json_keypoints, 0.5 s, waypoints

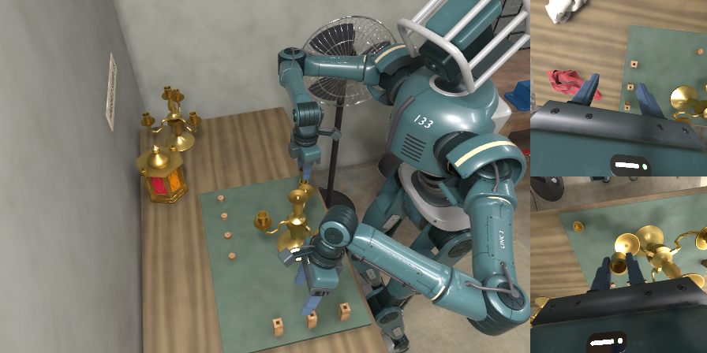R 373 -69 219, 1 1 -100, -10 100 1, 26. L 498 335 273, 31 8 -95, -11 -99 -11, 66. Base. Camera 652 745 1081, -14 -69 -72, -97 23 -3
{"right": {"points": [371.6, -70.7, 339.3, 375.2, -92.1, 219.1, 370.7, -46.0, 219.6]}, "left": {"points": [460.8, 325.7, 386.9, 493.8, 292.2, 268.4, 503.0, 377.3, 278.2]}, "base": [0.0, 0.0, 0.000]}

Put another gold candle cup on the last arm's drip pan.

{"right": {"points": [369.4, -53.5, 339.9, 383.1, -65.7, 220.0, 358.7, -38.8, 219.9]}}
